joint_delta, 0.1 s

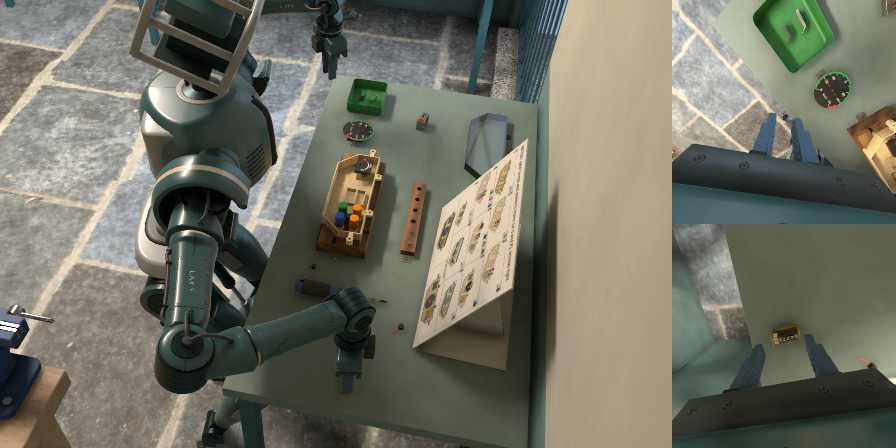R joints 73 90 -85 122 -96 79 36, 328 -397 55, 0 0 -100, 6 100 0, 55. L joints 121 108 -107 126 -90 104 -133, 270 450 150, 1 0 -100, 46 -89 1, 22. Torso joints 389. Base. Camera 283 -1110 1256, 1 68 -74, 100 2 3

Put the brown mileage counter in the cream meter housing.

R509503505510502513502495 L507493517496515519504500 T488 B500500500
